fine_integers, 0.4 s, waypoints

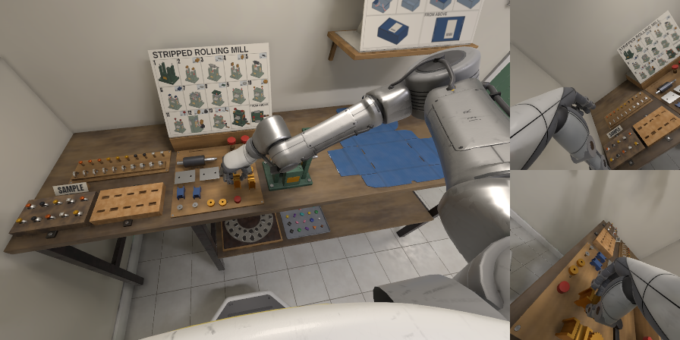R 534 -13 55, 17 0 -99, 1 100 0, 17, tips 16 35 133, 26 69 135, 6 69 134, -11 45 61. L 435 517 445, 0 0 -100, -100 0 0, 104, tips 9 10 133, 25 -112 135, 6 -113 135, -11 -113 131. Base. Head -9 51. Camera 130 -10 606, 61 -10 -78, -16 -99 0
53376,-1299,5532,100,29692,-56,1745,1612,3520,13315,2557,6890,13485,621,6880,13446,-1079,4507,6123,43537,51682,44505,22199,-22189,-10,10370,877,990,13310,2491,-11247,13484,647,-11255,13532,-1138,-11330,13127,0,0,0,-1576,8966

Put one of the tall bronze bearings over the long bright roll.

53484,-2336,15150,91,29696,-56,281,1712,5920,12415,2376,5597,13075,604,5681,13022,-1079,4707,6023,43489,51682,44523,22196,-22188,1,10370,877,990,13309,2491,-11247,13484,647,-11255,13531,-1140,-11330,13127,-16,-10,2,-1573,8964
